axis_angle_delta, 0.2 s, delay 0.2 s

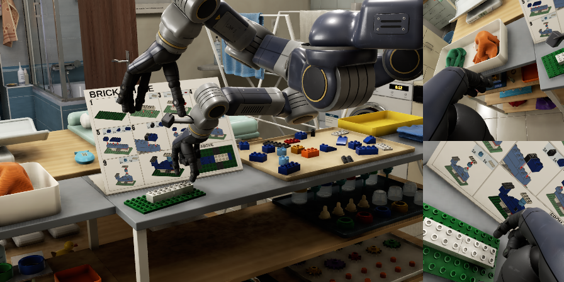R 546 79 60, 1 1 -100, 92 -40 0, 44, tips 15 7 120, 15 90 125, 7 44 74, -10 40 66, -22 39 60. L 400 334 292, 0 0 -100, -100 0 0, 96, tips 15 12 123, 21 -106 124, 4 -106 125, -13 -107 122, -28 -104 102. Base. Camera -284 1100 487, 57 -78 -25, -81 -58 -3

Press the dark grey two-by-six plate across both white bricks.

right position: -3.9 -9.8 -0.1; rotation: -0.04 0.04 -1.00 13.0; gripper: 1.9; thumb: 0.2 1.7 -1.3; index: 0.2 -1.9 -1.8; middle: 0.0 0.0 0.0; ring: 0.0 0.0 0.0; little: 0.0 0.0 0.0
left position: 0.0 0.0 0.0; rotation: 0.97 -0.21 0.15 0.1
base: 0.0 0.0 0.0
